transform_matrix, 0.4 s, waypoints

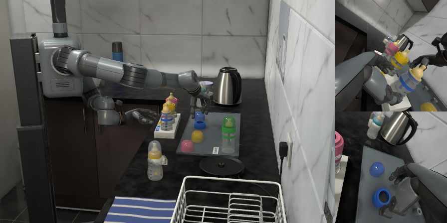R 667 -96 80, -1 1 -100, 81 58 0, 72, tips 17 2 123, 28 91 125, 6 91 125, -13 41 66. L 437 -116 76, 90 -34 -26, -35 -94 -1, 64, tips 17 -7 123, 27 -87 125, 6 -87 124, -13 -40 67. Base. Camera 138 -1927 727, 19 93 -32, 98 -20 -1
right matrix: -0.584 0.811 -0.007 0.667 0.811 0.584 0.008 -0.096 0.011 -0.001 -1.000 0.080; gripper: 0.072; thumb: 0.017 0.002 0.123; index: 0.028 0.091 0.125; middle: 0.006 0.091 0.125; ring: -0.013 0.041 0.066
left matrix: 0.239 -0.353 0.905 0.437 -0.096 -0.936 -0.339 -0.116 0.966 -0.006 -0.257 0.076; gripper: 0.064; thumb: 0.017 -0.007 0.123; index: 0.027 -0.087 0.125; middle: 0.006 -0.087 0.124; ring: -0.013 -0.040 0.067
base: 0.000 0.000 0.000

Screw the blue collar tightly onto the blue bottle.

right matrix: -0.598 0.801 0.003 0.671 0.801 0.598 0.008 -0.099 0.005 0.007 -1.000 0.070; thumb: 0.017 0.003 0.124; index: 0.027 0.091 0.125; ring: -0.013 0.041 0.065
left matrix: 0.238 -0.354 0.905 0.436 -0.097 -0.935 -0.340 -0.116 0.966 -0.007 -0.257 0.076; thumb: 0.016 -0.006 0.124; middle: 0.006 -0.087 0.125
